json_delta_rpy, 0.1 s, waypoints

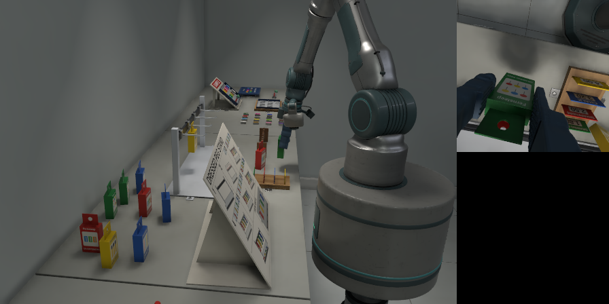R 322 -369 110, 15 0 -99, -6 100 0, 49. Base. Camera 127 1090 611, 25 -90 -34, -96 -27 1

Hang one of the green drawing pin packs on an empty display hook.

{"arm": {"position": {"x": 45.0, "y": 3.7, "z": 62.6}, "rotation": {"roll": 0.0, "pitch": 0.0, "yaw": 0.1}, "grip": 0.44}, "base": {"forward": 0.3, "left": 0.0, "turn_left": 0.0}}
